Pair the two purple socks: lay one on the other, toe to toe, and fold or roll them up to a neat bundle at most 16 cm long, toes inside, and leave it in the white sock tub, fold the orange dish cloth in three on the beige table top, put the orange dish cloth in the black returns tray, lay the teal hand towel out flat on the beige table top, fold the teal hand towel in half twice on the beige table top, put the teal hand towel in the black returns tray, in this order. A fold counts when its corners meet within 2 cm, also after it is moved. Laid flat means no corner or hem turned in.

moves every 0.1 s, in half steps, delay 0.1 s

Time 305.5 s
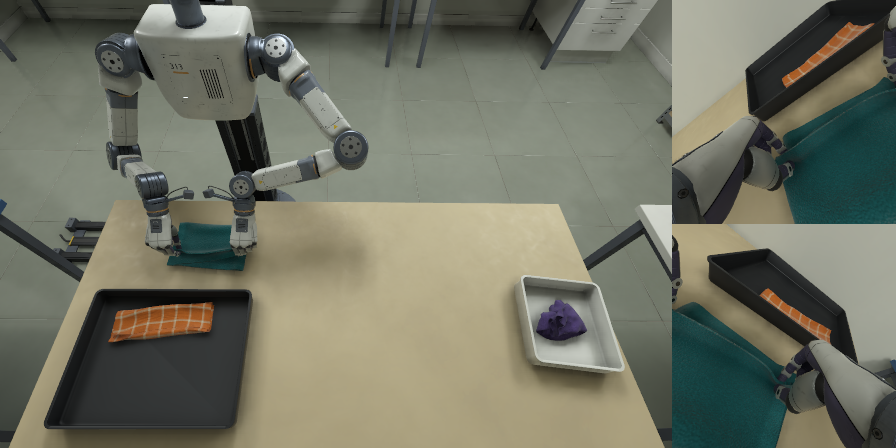C557 R378732383507600496500496400000t516539623i517554623m507545563r490543556l478542551e319713465 L429731383493600496500504600000t516462623i516444624m507455562r490457556l478458551e513667429

hold
hold
hold
hold
hold
R499488498498502501500 L496484495496502501500
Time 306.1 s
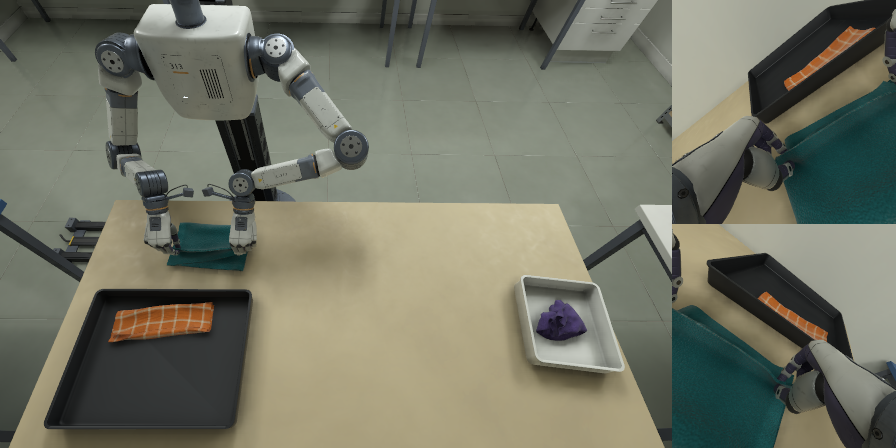C557 R378731382507600495501495400000t516539623i517554623m507545563r490543556l478542551e319713465 L429730383493600495500505600000t516462623i516444624m507455562r490457556l478458551e513667428

R497478497494502500500 L494470487494504500500e501482491
R495474493489502500500 L492464484489506500500
R493478492487504500500 L488472483487508500500
R490490491484504501500e487498511 L487490481484508501500
R490506491481504500500 L486510479481508500500
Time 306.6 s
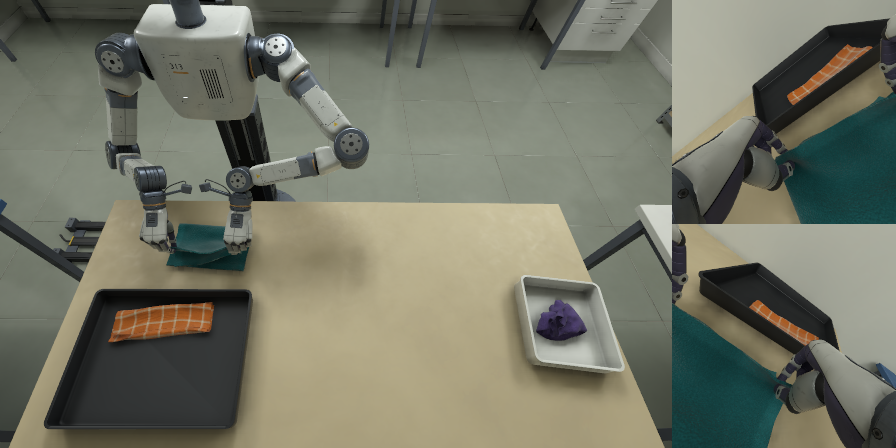C557 R377726380506599485498485401000t516539623i517554623m507545563r490543556l478542551e318712466 L427723378492599485505515599000t516462623i516444624m507455562r490457556l478458551e513665427

R493518492481502500500 L490524484481508500500
R496524495483502500500 L492528490482506502500
R497524497485502501500 L495530493484504503500
R497522499487504500500 L496528495488502502500i503515494
R499514498492502501500 L499520496492500501500
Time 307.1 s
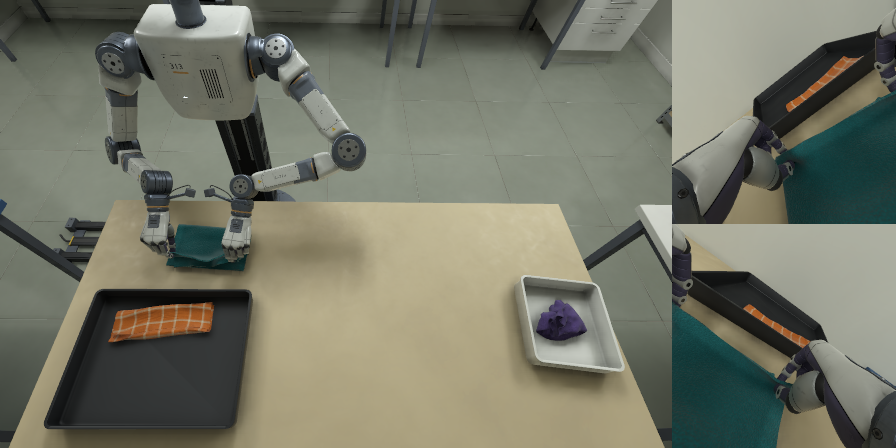C557 R375731378506596472496472404000t516539623i517554623m507545563r490543556l478542551e316713472 L425729375490596472510529595000t516462622i516444624m507455562r490457556l478458551e512670429

hold
hold
hold
hold
R498494501504500499500 L500506500498500501500
R497486503506500500500 L500512500496500499500
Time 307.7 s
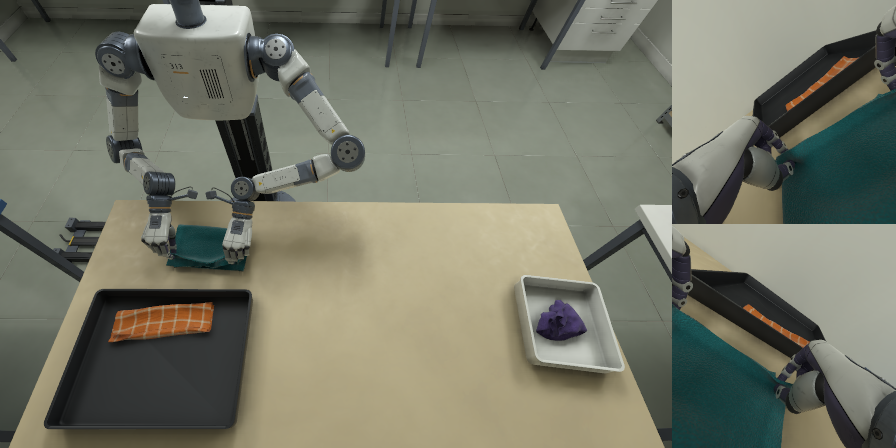C557 R376732378505595469495470405000t516539623i517554623m507545563r490543556l478542551e316714474 L424731375490595470509531595000t517462623i518444624m507455562r490457556l478458551e511672430

R497482503508500499500 L500516500496502499500
R497484503508500499500 L500516500496500499500e497504499
R499490503506500500500 L499510498496500501500
L498502494t500489497i501514495
L500502494t500491498i501511496
